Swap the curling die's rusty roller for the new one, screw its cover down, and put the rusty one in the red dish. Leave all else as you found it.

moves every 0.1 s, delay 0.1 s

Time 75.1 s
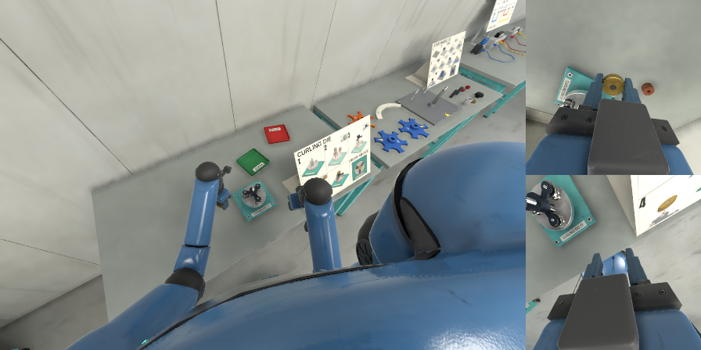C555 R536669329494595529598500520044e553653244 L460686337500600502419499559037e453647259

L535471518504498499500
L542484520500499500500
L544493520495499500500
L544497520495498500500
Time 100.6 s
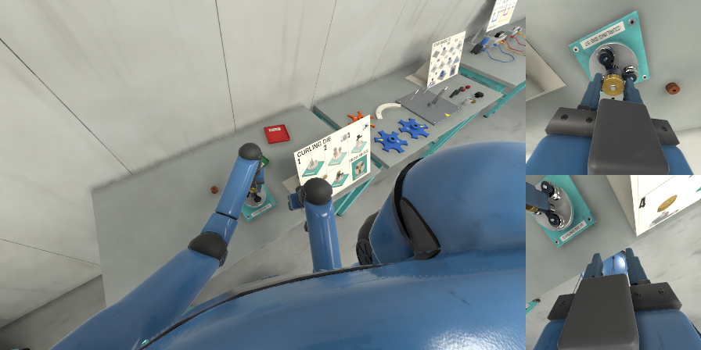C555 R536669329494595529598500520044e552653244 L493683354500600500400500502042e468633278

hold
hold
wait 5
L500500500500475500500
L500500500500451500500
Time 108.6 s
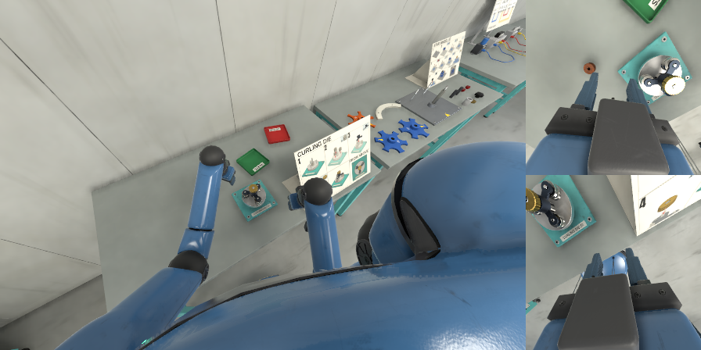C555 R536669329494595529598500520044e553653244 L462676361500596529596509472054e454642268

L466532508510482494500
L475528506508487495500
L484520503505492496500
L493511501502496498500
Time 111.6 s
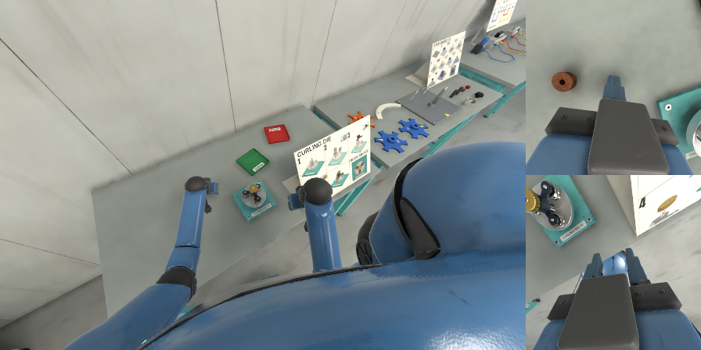C555 R536669329494595529598500520044e552653244 L442705365498590544600500505000e448647259

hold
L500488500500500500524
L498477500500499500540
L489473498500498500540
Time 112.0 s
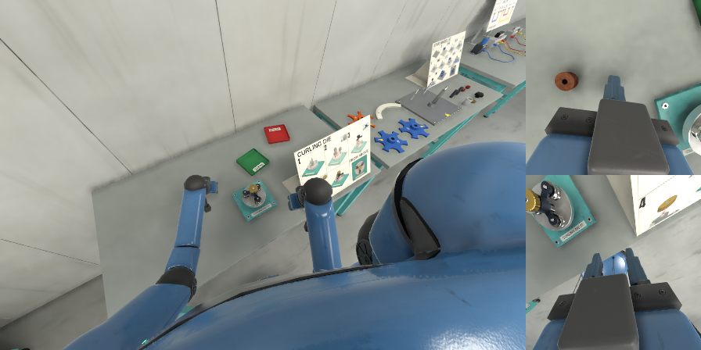C555 R536669329494595529598500520044e552653244 L442702365498590544600500505000e448647259

L477475496500496500540
L467484495500493500540
L461495494500492500533
L465500495500493500500
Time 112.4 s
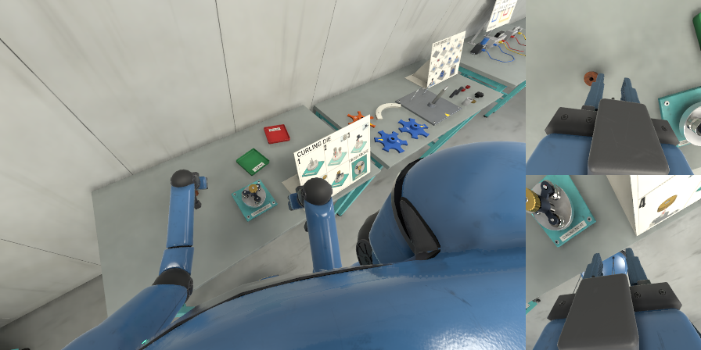C555 R536669329494595529598500520044e552653244 L431692363494590544599500513041e445647258

L474500497500495500500
L487500498500497500500
hold
hold
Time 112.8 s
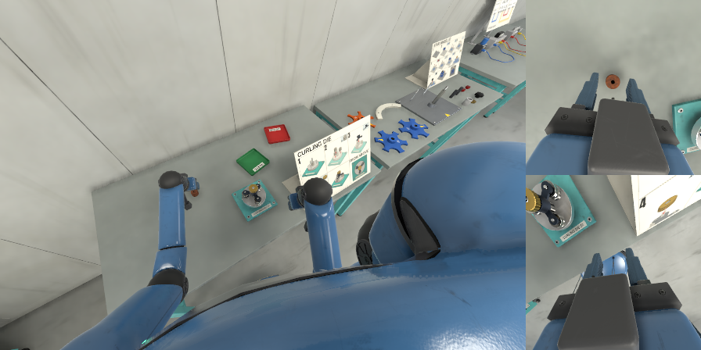C555 R536669329494595529598500520044e553653244 L422693362492590543598499519052e442647258

L500499500
L500501500500500500496
L501507500
L502514499
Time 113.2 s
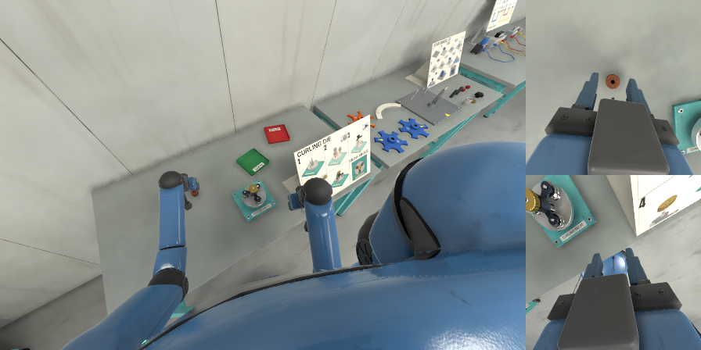C555 R536669329494595529598500520044e552653244 L422693362492590544598500520052e442647258

L502518499
L501519500
L501518500
L500514499
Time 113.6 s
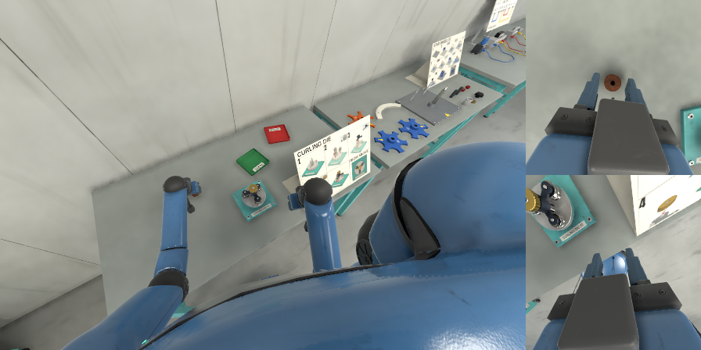C555 R536669329494595529598500520044e552653244 L422701362492590543598500520048e442647258

L500508499
hold
hold
L500500500500501500460
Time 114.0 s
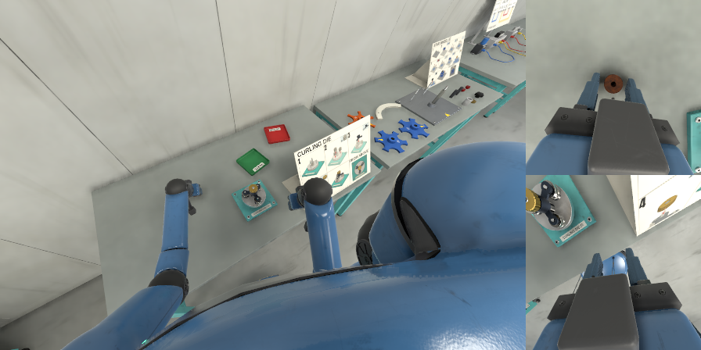C555 R536669329494595529598500520044e553653244 L422704361492590543598500520048e442647257

L500500500500501500460
L500500500500500500460
hold
L500500500500500500460
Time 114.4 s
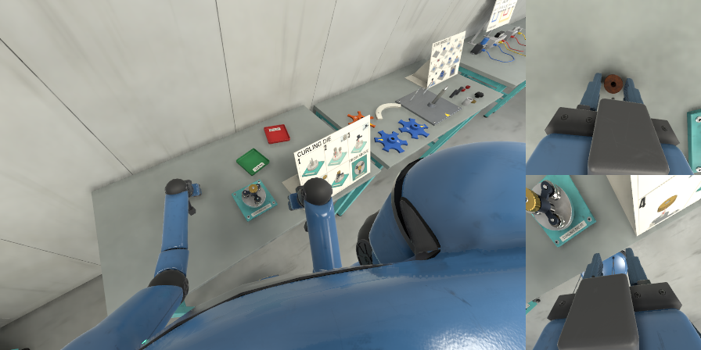C555 R536669329494595529598500520044e552653244 L422704361492590543598500519035e442647257

L500500500500500500469
hold
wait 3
L500488500
L498476500
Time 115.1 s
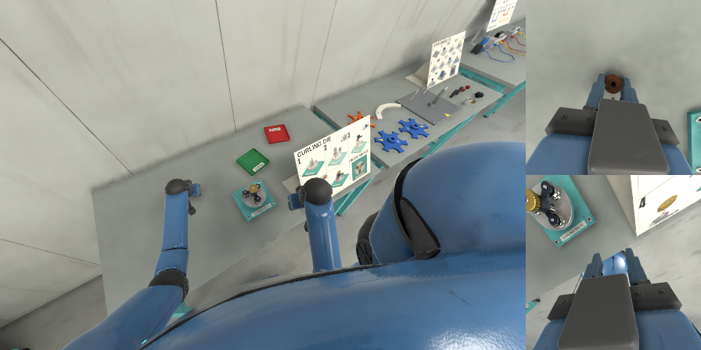C555 R536669329494595529598500520044e552653244 L422704361492590543598500519031e442647258

L489468500
L478467500
L466475499500501500500
L456485499500502500500
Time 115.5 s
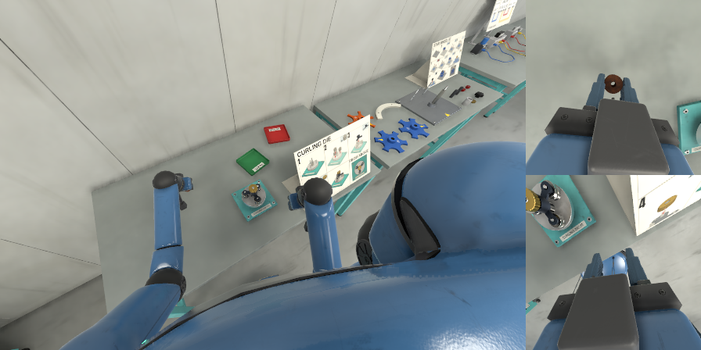C555 R536669329494595529598500520044e552653244 L417692361492590544598500519031e440647258

L451493500500502500500
L449498500
L448501499500501501500
L448501499500502501500
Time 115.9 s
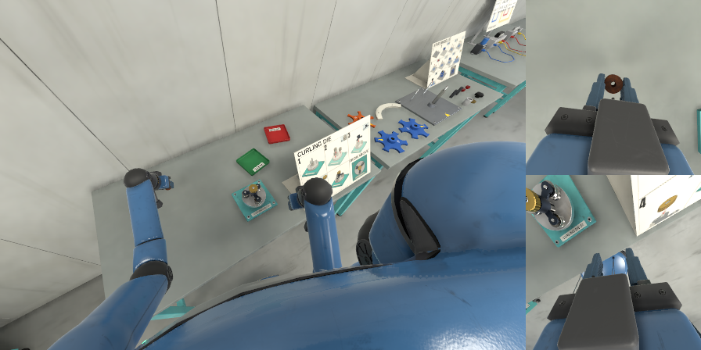C555 R536669329494595529598500520044e553653244 L394688361493590544599499516031e432643262

L449501499
L451501499500501500500
L461501499500501500500
L473500499
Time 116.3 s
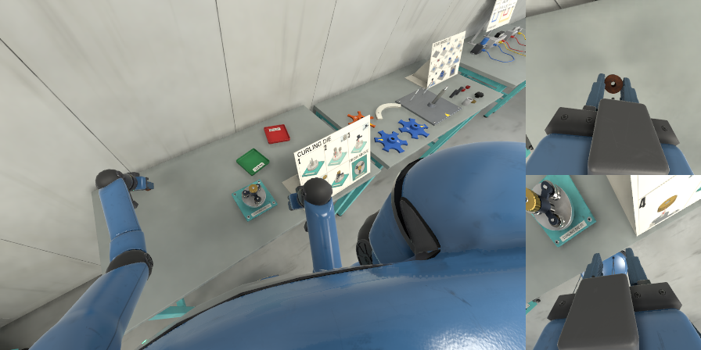C555 R536669329494595529598500520044e553653244 L372689361495590544599499514031e420637268

L487499499
hold
L501499499
hold
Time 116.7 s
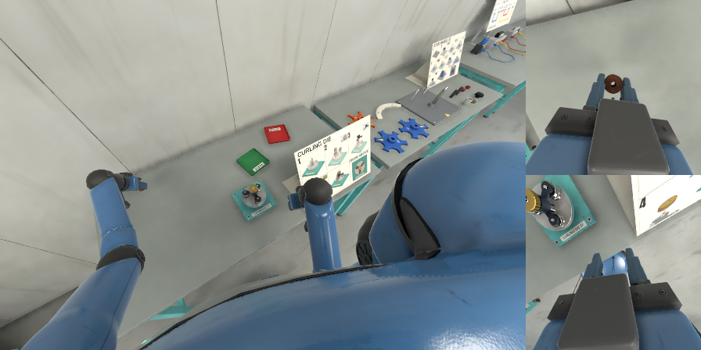C555 R536669329494595529598500520044e553653244 L367690360494590544599500513031e416634269

hold
B503496493
B508490482
B514483469
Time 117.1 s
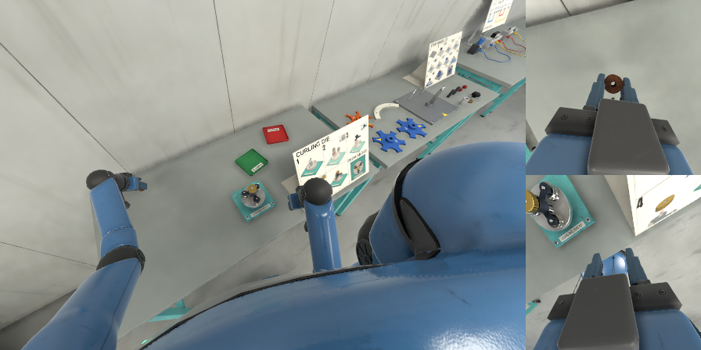C555 R536669330495595529598499520044e553653245 L367690361495590544599499513031e416634269

L503500504500501501500 B519476458
B523470447
B525465439
B528461433
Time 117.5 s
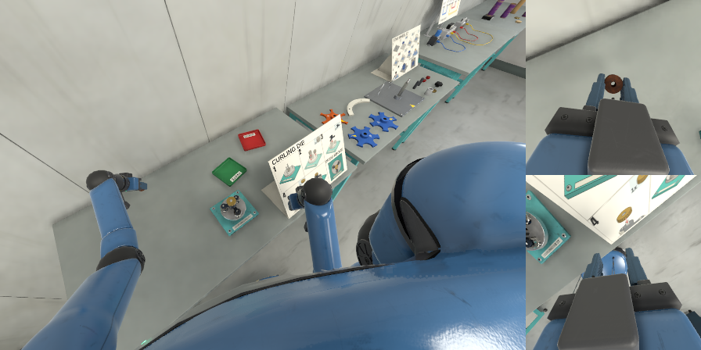C555 R536669329495595529598499520044e553653244 L367690361495589544599500512031e416634269

B530459428
B530458426
B530458426
B529460430
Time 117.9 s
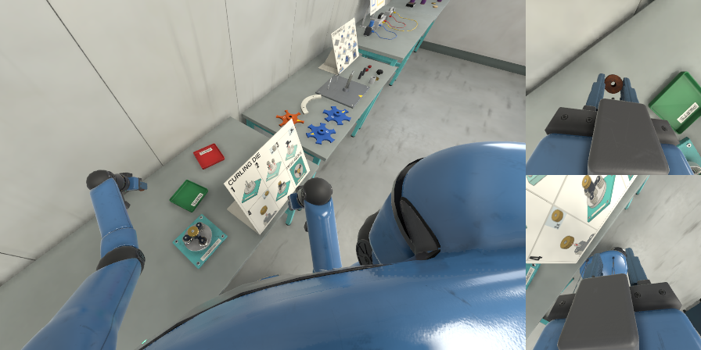C555 R536669329494596529598500520044e551653242 L367690360495590544599500512031e414634264

B527463435
B524467441
B521472450
B516478461
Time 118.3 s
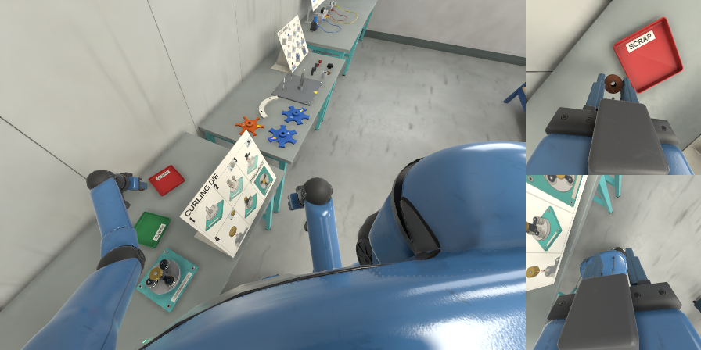C555 R535670328494596529598500520044e552653243 L366690360494590544599500512031e415634268

B511485473
B506493485
hold
hold
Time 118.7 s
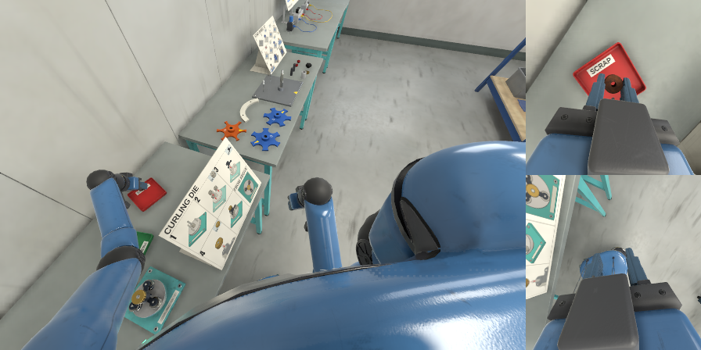C555 R535670329494596529598500520044e551653243 L366690360494590544599501512031e415634268

hold
hold
hold
hold
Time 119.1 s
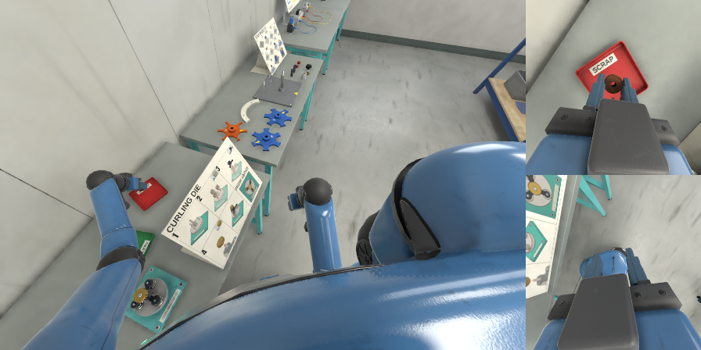C555 R536669329494595529598499520044e553653245 L367690361495589544599500512031e416634270

L501499500
hold
hold
hold
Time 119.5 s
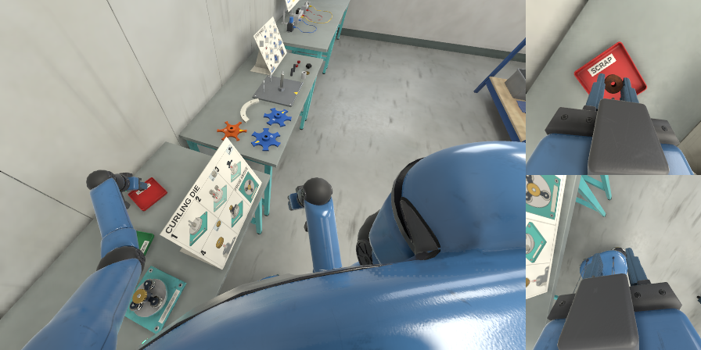C555 R536669329494595529598500520044e553653244 L367690360494590544599500512031e416634269

L501510500
L501521500500499500500
L501525500
L501524499500499500500
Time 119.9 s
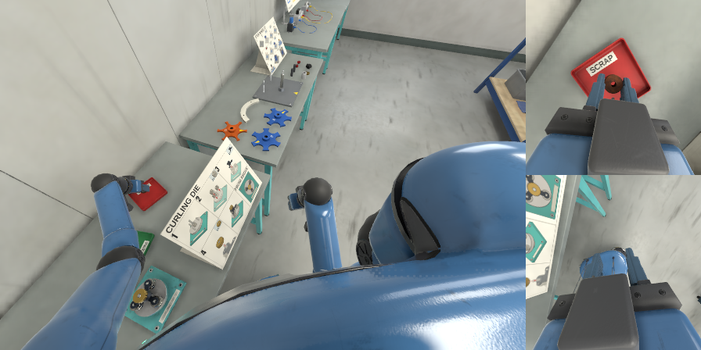C555 R536669329494595529598500520044e552653244 L367694360494590544599500513031e416634269

L500518499
L500511500500500500517
L500504500
L500501500
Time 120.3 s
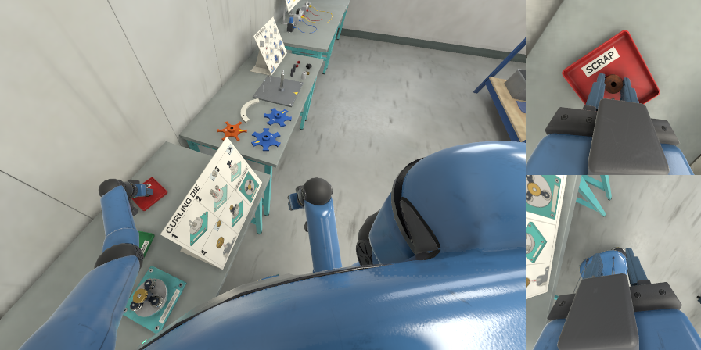C555 R536669329494595529598500520044e553653244 L367703360494590544599500514031e415632271

hold
hold
L500500499
hold
hold
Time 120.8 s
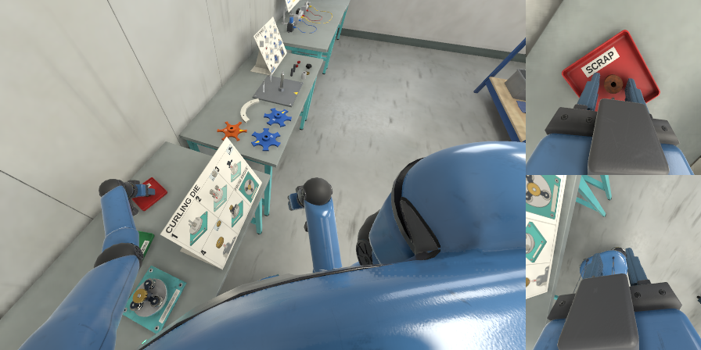C555 R536669329494595529598500520044e552653244 L367703360494590544599500514048e415632271

hold
L500489500
L500477499500499500503
L498469494499496500500
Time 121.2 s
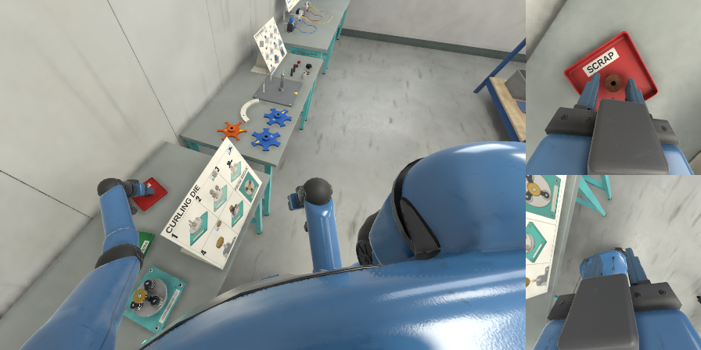C555 R536669329494595529598500520044e553653244 L367700360494590544599500514048e415633270

L495466488498492499511
L489468478497485498500
L485472470497479498507
L484475467497476499500
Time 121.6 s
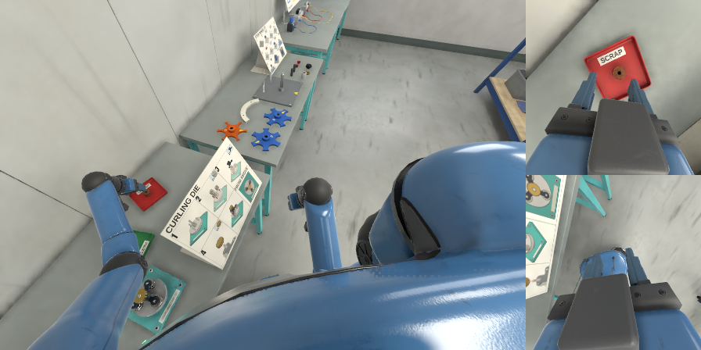C555 R536669329494595529598500520044e552653244 L363686353488591539595499531065e417636266

L485478469497477499504
L488482476497481499500
L492488483498487500500
L496494491499493500500
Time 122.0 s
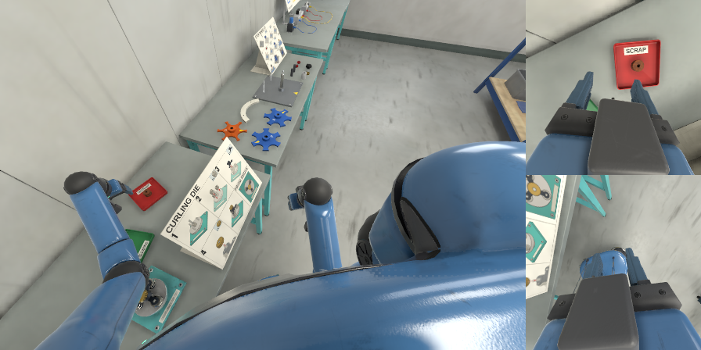C555 R536669329494595529598500520044e552653244 L358677341478593531581500559070e418640261

hold
hold
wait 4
L500500501
hold
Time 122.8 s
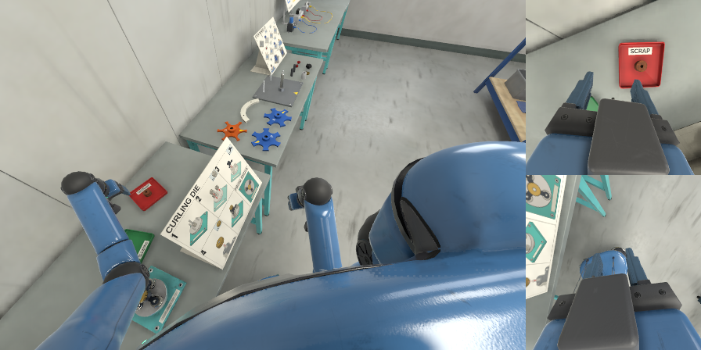C555 R536669329494595529598500520044e552653244 L357676339477593529579500562070e418640261

hold
hold
hold
hold
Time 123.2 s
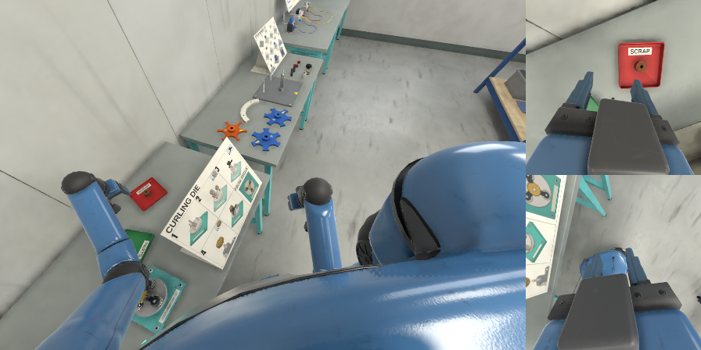C555 R536669329494595529598500520044e553653244 L357676340477593529579500562070e418640261

hold
hold
hold
hold
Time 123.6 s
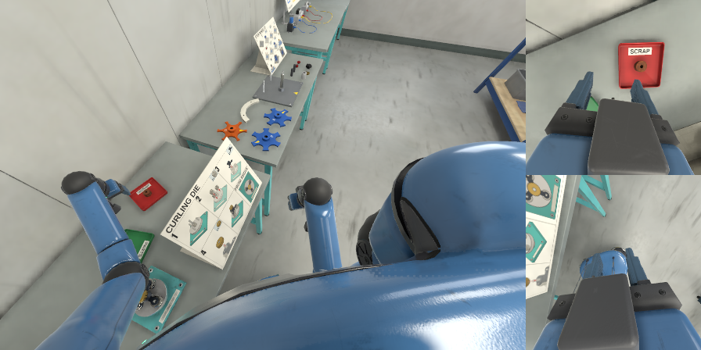C555 R536669329494595529598500520044e552653244 L357676340477593529579500562070e418640261

done
